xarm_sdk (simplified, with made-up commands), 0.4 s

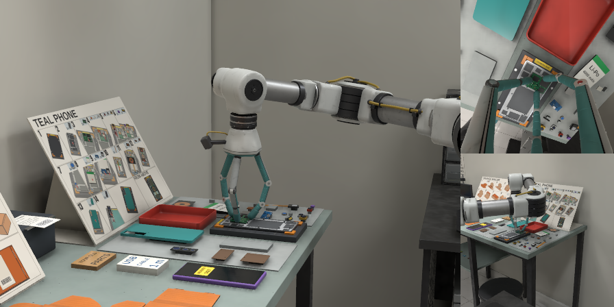R 605 -150 30, 4 -4 -100, -2 -100 4, 31, tips 0 -19 199, 21 9 199, -21 10 199. Base. Camera 153 1343 476, 30 -93 -19, -95 -30 0
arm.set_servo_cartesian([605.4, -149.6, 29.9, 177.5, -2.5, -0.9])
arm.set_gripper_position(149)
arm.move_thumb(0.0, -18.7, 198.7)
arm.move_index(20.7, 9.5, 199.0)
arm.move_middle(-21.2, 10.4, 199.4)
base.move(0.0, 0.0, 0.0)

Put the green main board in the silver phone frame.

arm.set_servo_cartesian([604.0, -145.8, 26.9, 177.5, -2.4, -0.9])
arm.set_gripper_position(74)
arm.move_thumb(0.0, -14.8, 196.6)
arm.move_index(10.9, 6.0, 196.2)
arm.move_middle(-9.3, 5.7, 196.2)
base.move(0.0, 0.1, 0.0)
